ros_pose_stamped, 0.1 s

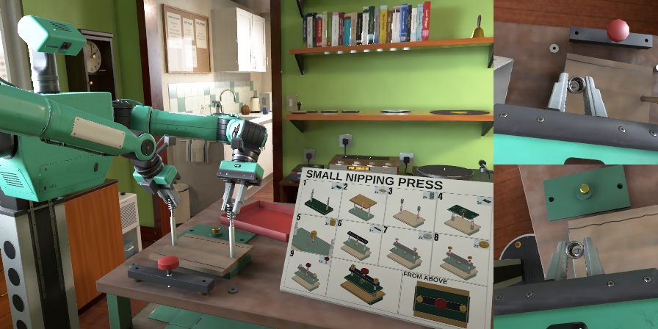R 462 55 167, -1 57 -82, 100 2 0, 22. L 651 60 167, 1 -58 -82, -100 -2 0, 22. Base. Camera 1169 -757 483, -49 85 -21, 87 49 -3
right_pose: {position: {x: 0.4621, y: 0.0554, z: 0.1673}, orientation: {x: -0.667, y: -0.683, z: -0.210, w: 0.214}}
right_gripper: {position: 0.0219}
left_pose: {position: {x: 0.6512, y: 0.0604, z: 0.1672}, orientation: {x: 0.682, y: -0.666, z: 0.216, w: 0.212}}
left_gripper: {position: 0.0219}
base: {forward: 0.0000, left: 0.0000, turn_left: 0.000}

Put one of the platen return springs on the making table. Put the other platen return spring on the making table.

right_pose: {position: {x: 0.4571, y: 0.0518, z: 0.1966}, orientation: {x: -0.666, y: -0.683, z: -0.210, w: 0.214}}
right_gripper: {position: 0.0179}
left_pose: {position: {x: 0.6565, y: 0.0643, z: 0.1980}, orientation: {x: 0.682, y: -0.666, z: 0.216, w: 0.211}}
left_gripper: {position: 0.0176}
